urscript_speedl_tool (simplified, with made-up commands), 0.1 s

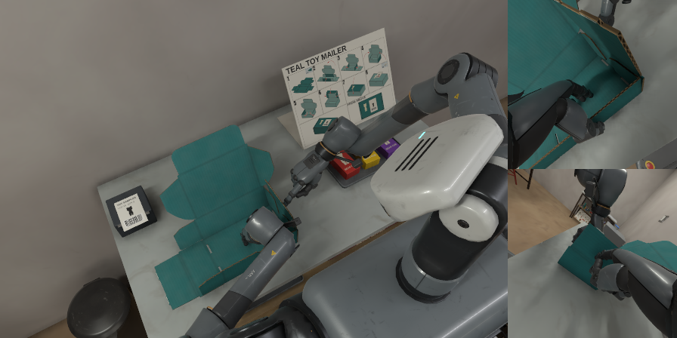R 84 978 657, -13 99 -6, -86 -15 -49, 0, tips 34 82 88, 31 124 114, 6 40 64, -13 38 59. L -40 1037 499, 12 95 -30, 42 -32 -85, 65, tips 22 -27 123, 29 -107 123, 6 -112 123, -18 -107 121. Base. Camera 1074, -5 79 61, 100 7 0

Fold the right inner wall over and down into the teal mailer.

right: speedl(in_tool([0.000, 0.000, 0.000, 0.00, 0.00, 0.00]), a=5)
right: rq_move(255)
right: set_thumb([0.000, 0.000, 0.000])
right: set_index([0.000, 0.000, 0.000])
right: set_middle([0.000, 0.000, 0.000])
right: set_ring([0.000, 0.000, 0.000])
left: speedl(in_tool([0.056, -0.016, -0.125, 0.57, 0.05, 0.15]), a=5)
left: rq_move(88)
left: set_thumb([0.000, 0.000, 0.000])
left: set_index([0.000, 0.000, 0.000])
left: set_middle([0.000, 0.000, 0.000])
left: set_ring([0.000, 0.000, 0.000])
set_base([0.000, 0.000, 0.00])
